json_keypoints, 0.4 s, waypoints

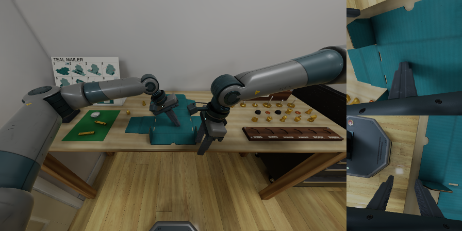R 423 -110 44, 0 14 -99, 100 0 0, 50. L 584 -25 16, 0 -47 -88, 1 88 -47, 0. Base. Head 0 40. Camera 138 0 452, 76 0 -65, 0 -100 0
{"right": {"points": [423.0, -126.8, 162.6, 388.1, -110.0, 43.8, 458.0, -109.7, 43.9]}, "left": {"points": [583.5, 31.6, 122.1, 583.8, -16.2, 11.6, 583.7, -33.9, 21.0]}, "base": [0.0, 0.0, 0.000], "head": [-0.001, 0.701]}

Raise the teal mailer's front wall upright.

{"right": {"points": [443.9, -126.4, 181.7, 406.7, -110.0, 63.5, 476.5, -109.6, 62.2]}, "left": {"points": [583.6, 30.7, 113.5, 583.6, -16.2, 2.6, 583.5, -33.9, 11.9]}, "head": [-0.002, 0.700]}
